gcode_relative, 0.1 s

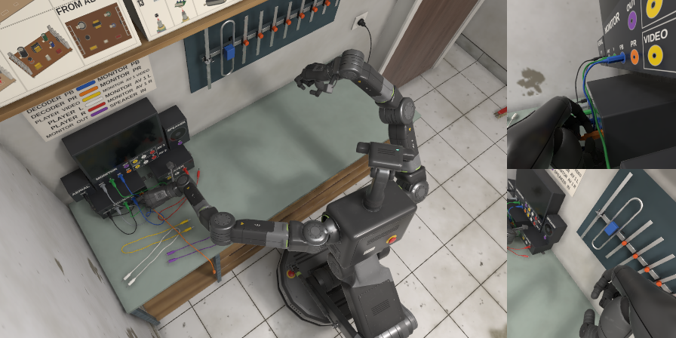R 500 59 528, 0 0 -100, 87 50 0, 8, tips 18 31 106, 18 64 108, 7 43 74, -10 40 66, -22 39 60. L 595 730 28, 42 49 -77, 25 -87 -42, 0, tips 14 -36 105, 18 -56 109, 7 -45 62, -11 -43 56, -22 -42 51. Base. Camera -142 668 1604, 37 -25 -89, -45 -89 6

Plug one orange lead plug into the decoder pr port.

T1 G91 G1 X0.0 Y0.0 Z0.0 A0.0 B0.0 C0.0 S8.4
T2 G91 G1 X0.7 Y-0.3 Z0.0
